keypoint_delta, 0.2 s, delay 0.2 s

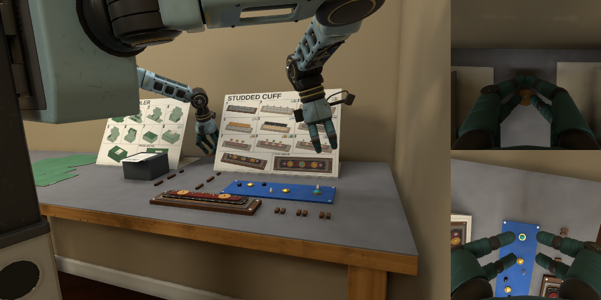R 242 173 734, 23 97 -6, -25 0 -97, 26, tips 19 -21 109, 19 21 109, -19 21 109, -19 -21 109. L -71 239 1204, 14 94 32, 92 0 -40, 0, tips 19 6 131, 19 -7 131, -19 -15 131, -19 14 131. Base. Camera 293, -1 20 98, 100 6 0

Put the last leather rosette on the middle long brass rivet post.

R499500500502500504500500496t500500500i500500500m500500500r500500500 L460479412499500499499500499t500497499i500504498m500506498r500494498 B500500500
